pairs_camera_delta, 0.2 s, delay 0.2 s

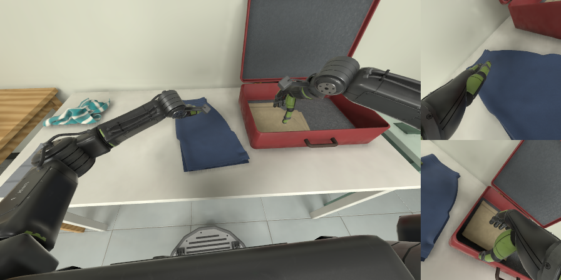R 264 -106 558, -1 62 78, -5 -78 62, 73, tips 15 3 125, 21 91 125, 4 90 125, -13 91 122, -28 93 108. L -91 -63 663, 0 64 77, -9 77 -63, 29, tips 56 -104 74, 27 -143 97, 4 -153 102, -18 -145 98, -40 -123 86. Base. Head -6 52. Camera 574, 0 -62 -79

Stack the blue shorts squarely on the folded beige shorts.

R: position x=+0 y=+0 z=+0 grip=+1 thumb thumb_x=+0 thumb_y=+0 thumb_z=+0 index index_x=+0 index_y=+0 index_z=+0 middle middle_x=+0 middle_y=+1 middle_z=+0 ring ring_x=+0 ring_y=+0 ring_z=+0 little little_x=+0 little_y=+0 little_z=+0 | L: position x=-22 y=-19 z=+15 rotation rx=+1.1 ry=-7.3 rz=-9.3 grip=+1 index index_x=+0 index_y=+0 index_z=+0 middle middle_x=+0 middle_y=+0 middle_z=+0 ring ring_x=+0 ring_y=+0 ring_z=+0 little little_x=+0 little_y=+0 little_z=+0 | head pan=+0.2 tilt=+0.0
